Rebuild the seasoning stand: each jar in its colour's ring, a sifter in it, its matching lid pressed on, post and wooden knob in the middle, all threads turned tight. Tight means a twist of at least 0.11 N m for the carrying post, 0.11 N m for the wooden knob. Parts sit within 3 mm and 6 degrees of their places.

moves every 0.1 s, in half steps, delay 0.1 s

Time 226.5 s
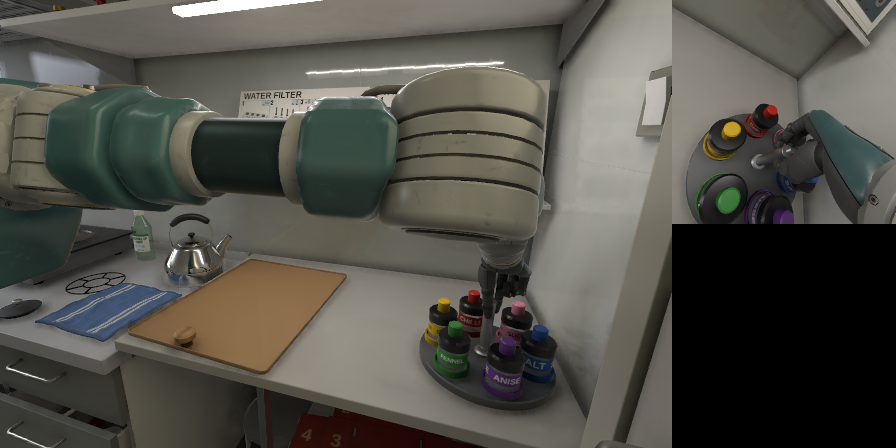C516 R578580390499600500565501576012t513532624i524558626m505559625r490540561l479540555e522505304

R496498499500576498500r500501497l500501498
R496496499500592498500l500501498
R496496499500606500500
R496496499498612500500i498489496r500501498l500501498
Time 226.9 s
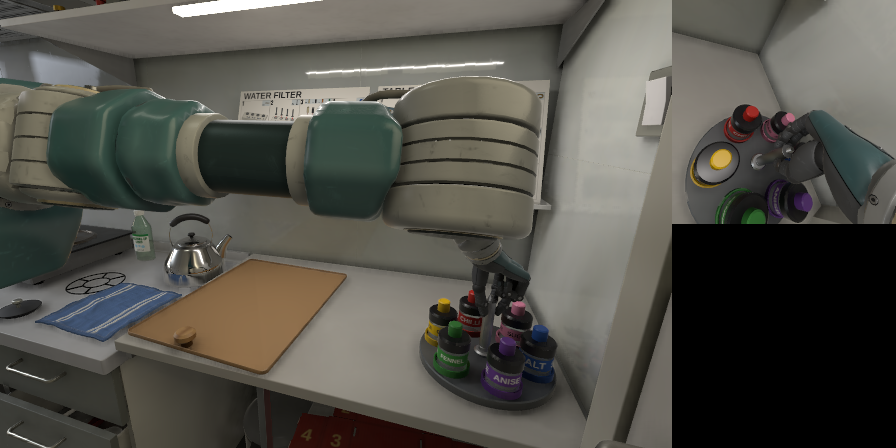C516 R578580390500600501597500523012t514533624i524558625m506560625r490541558l478541552e524507311

R496496499498612500500e516516595
R496496499498614500500
R496496499498614498500i497489496r499502499
R496496499498614500500
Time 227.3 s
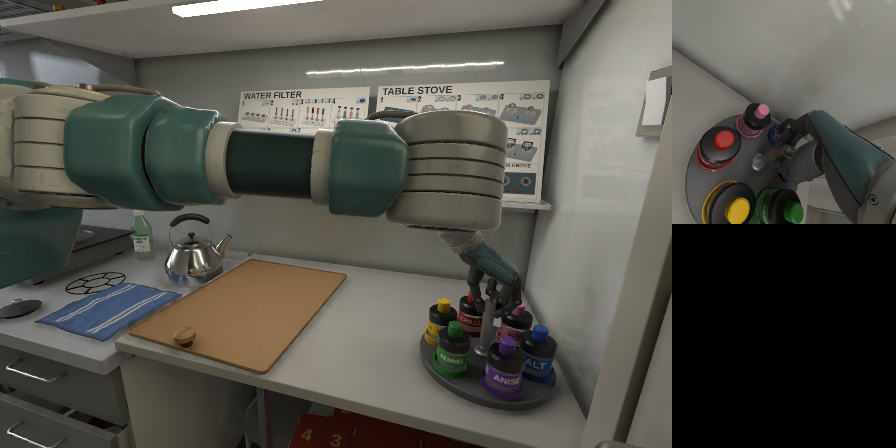C516 R578580390500600501591500457011t514532624i525558625m506559625r490542556l478542551e526510324

R494496499498612500500
R494496499500612500500
R492496500500596500500
R492496500500558502500
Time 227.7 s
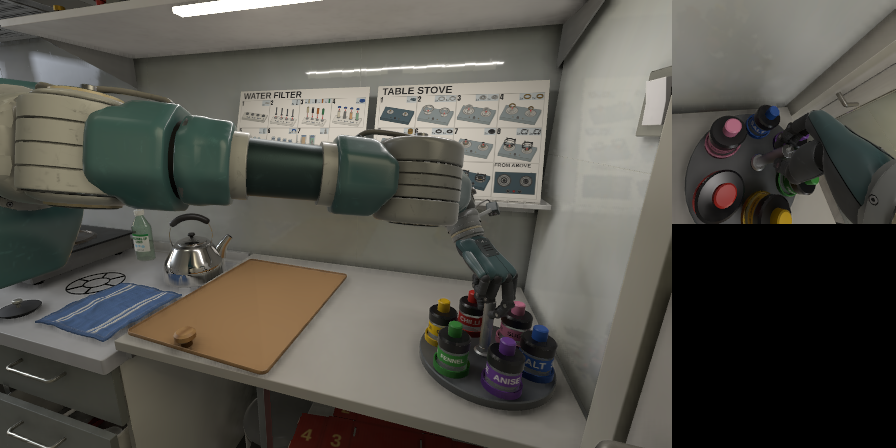C516 R578581390501600500535500406012t514532624i524558625m506559625r490543556l478542551e524514345

hold
hold
hold
R494496499500496500500t502510498i498493498m500495498
